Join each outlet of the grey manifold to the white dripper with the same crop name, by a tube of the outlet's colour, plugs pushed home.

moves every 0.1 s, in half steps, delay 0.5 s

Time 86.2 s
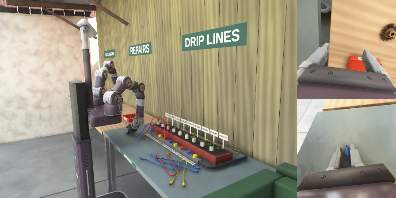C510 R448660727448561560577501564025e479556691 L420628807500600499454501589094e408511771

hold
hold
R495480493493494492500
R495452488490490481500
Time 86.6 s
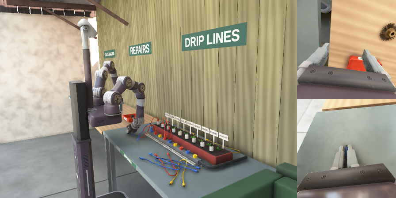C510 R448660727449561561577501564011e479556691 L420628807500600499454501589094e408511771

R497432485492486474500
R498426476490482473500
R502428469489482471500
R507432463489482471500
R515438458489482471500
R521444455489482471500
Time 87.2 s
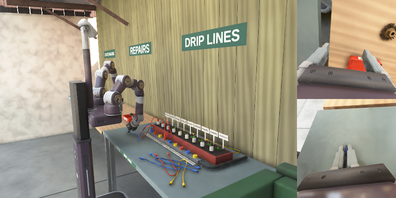C510 R448655726452567557575498566011e476548691 L421628807500600499454501589094e408511771

R530450452487482470500
R539456451487482470500
R548462452487482470500
R559468453487482470500
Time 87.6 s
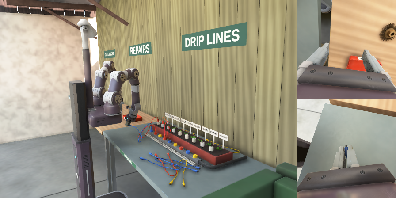C510 R449640720461580546564488576011e467525685 L420628807500600499453501589094e408511771

R569472456488482468500
R577478459488484468500
R586484462488484468500
R594488464488484468500
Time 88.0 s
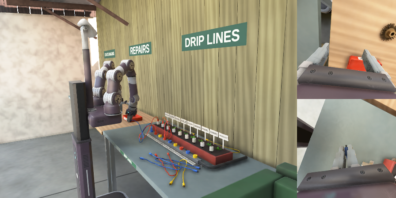C510 R455629710475591535550481585011e460510675 L420628807500600499454501589094e408511771

R601492468488484468500
R605498473488482468500
R606504480490482469500
R606506484490484469500
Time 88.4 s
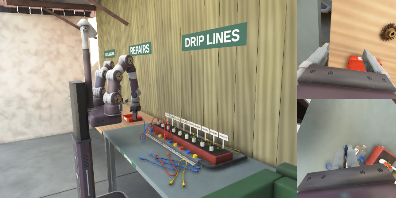C510 R470623701493597525534479592011e460502668 L420628807500600499454501589094e408511771

R605510486488484468500
R604514488487484467500
R598518494488484468500
R589522498489484466500
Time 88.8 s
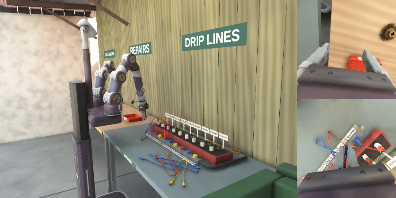C510 R492621695512598517517481597011e466500667 L420628807500600499454501589094e408511771

R577528498489484466500
R562530501490484469500
R538528501493486473500
R521522500494488478500
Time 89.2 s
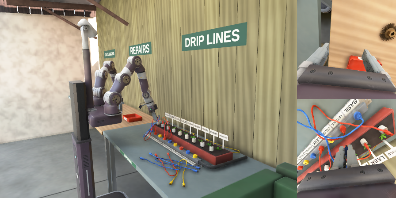C510 R514624692532594512501487599011e476506669 L420628807500600499454501589094e408511771

R509512501498492487500
hold
R499498497
hold
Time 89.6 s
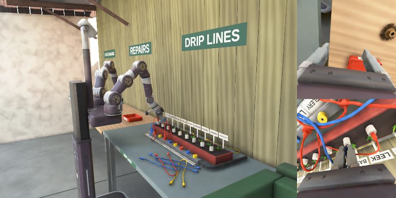C510 R531631692551586510487497599011e485515674 L421628807500600499454501589094e408511771

hold
R504498500501500498500
R508500502502500497500
R506504501502500497500
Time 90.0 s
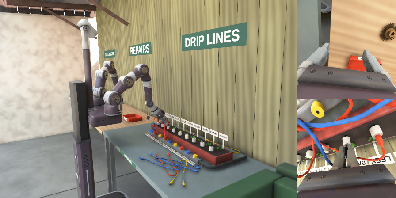C510 R534634693559580511481500598011e487520676 L420628807500600499454501589094e408511771

R501506498
R498508496
R498512496501500503500
hold
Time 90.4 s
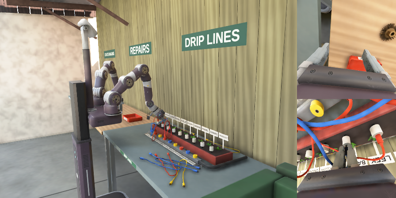C510 R535634693559580512481500598011e487521676 L420628807500600499454501589094e408511771

R499508495
hold
hold
R497514494498500503500
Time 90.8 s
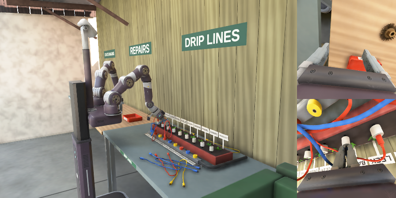C510 R535635694561578513481499598011e488522677 L420628807500600499454501589094e408511771

R497520494497500505500
R498524492
R496522491499500506500
R496522491
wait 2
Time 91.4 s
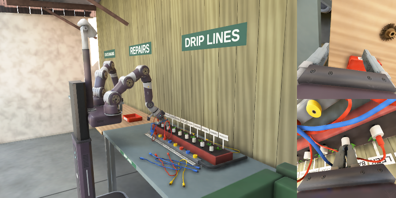C510 R535635694561579513481499598011e489523677 L420628807500600499454501589094e408511771

R497512494498502503500
R499504495499502502500
R500498496
R500496496500500500500
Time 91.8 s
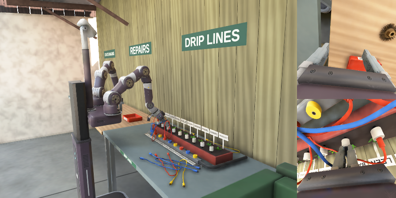C510 R535636694561579513480499598011e490524677 L420628807500600499453501589094e408511771

R500498496
R499500495500500500521
hold
hold
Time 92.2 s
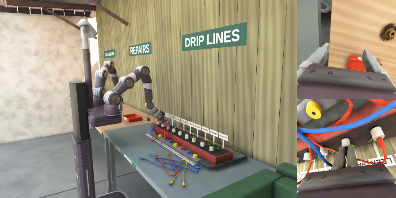C510 R536636694560579512481499598011e489524677 L421628807500600499454501589094e408511771

R499498497
hold
hold
hold
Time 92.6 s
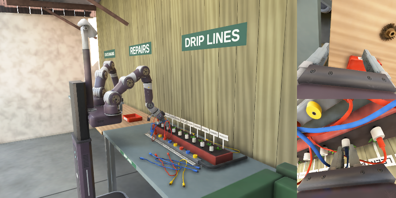C510 R535637694560579513480499598032e489524677 L420627807500600499454501589094e408511771

hold
hold
R499498497504502500492
R499496497509502501468
R499496497507500500500
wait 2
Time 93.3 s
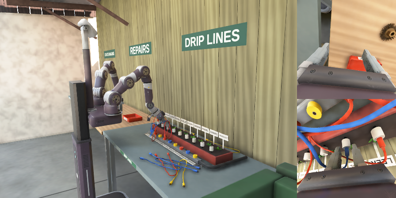C510 R535637694560579512480499598032e489523677 L420628807500600499454501589094e408511771

hold
hold
R499498497496500500500
R499498497491500499500
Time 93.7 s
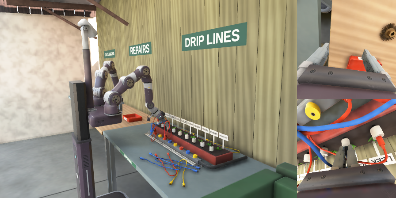C510 R536636694560579515481495598011e490523676 L421628807500600499454501589094e408511771

R498504496493500500500
R498510496
R497516494500500504500
R497520494499500506500
R497522494
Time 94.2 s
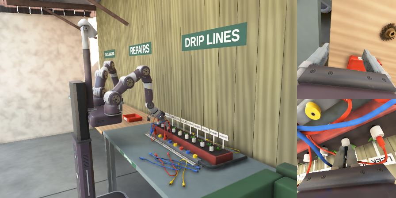C510 R536636694560579514481497598011e489523677 L420628807500600499454501589094e408511771

hold
hold
R497512494498500503500
R498504496499500502500
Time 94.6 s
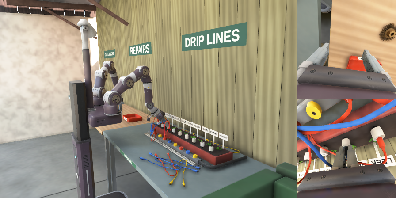C510 R535636694560579512481500598011e489524678 L420627807500600499453501589094e408511771

R499500497
R499496497500500500500
R499498497
R499500497500500500521
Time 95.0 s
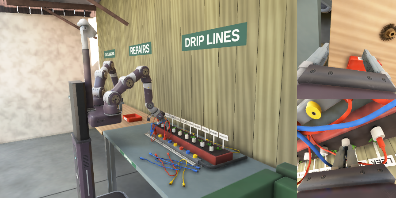C510 R535636694561578512481500598011e489524678 L420628807500600499454501589094e408511771

hold
hold
hold
hold
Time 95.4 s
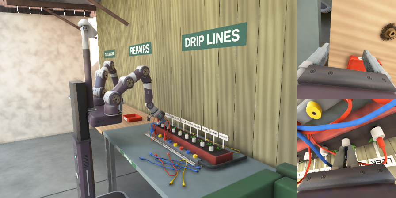C510 R536636694561579512481500598011e489524678 L421628807500600499454501589094e408511771

hold
hold
hold
R484472488501496505500
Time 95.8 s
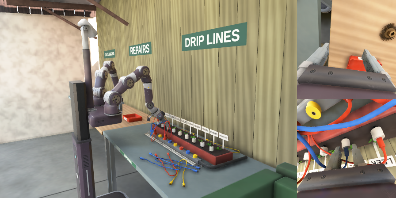C510 R536637694560579511481500598032e489524678 L421628807500600499454501589094e408511771

R466446478502492513500
R448436461502492517500
R438434448502494517500
R433440436499496518500
R432448426497498517500
R432456422497502517500
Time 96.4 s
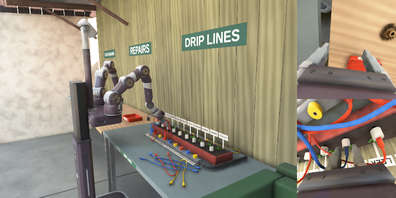C510 R534634693559580513480500598032e488521676 L421628807500600499454501589094e408511771

R433464416496504516500
R435470412493508517500
R440476412493512517500
R449482420494512515500
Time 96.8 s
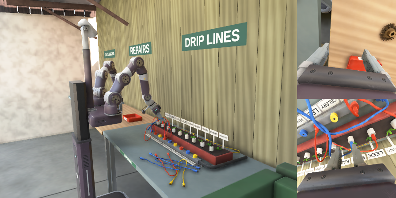C510 R522621684548586516475496597032e477505664 L420628807500600499453501589094e408511771

R458486428493512512500e444492465
R464490426493514512500
R461490411494520515500
R458492396492526518500
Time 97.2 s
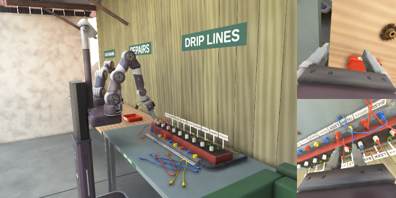C510 R508613666538592513478496597032e464495650 L420627806500600499454501589094e408511771

R462496389494530519500
R471500389495530520500
R482506391498528524500
R494512390501524526500
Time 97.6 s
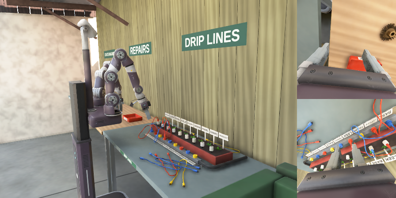C510 R498609651530595506487498599032e451492642 L420628807500600499454501589094e408512770

R511520396505512528500
R524528405507502527500
R531534426512492528500
R531536446514484524500
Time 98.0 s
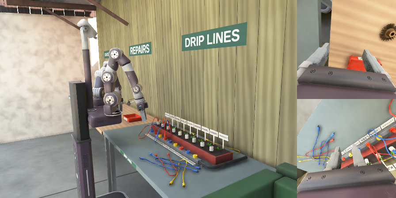C510 R490608629517599498508501600032e448491636 L420627807500600499454501589094e408512770

R522532469512482519500
R510524487508486514500
R503510495503492506500
R500502500
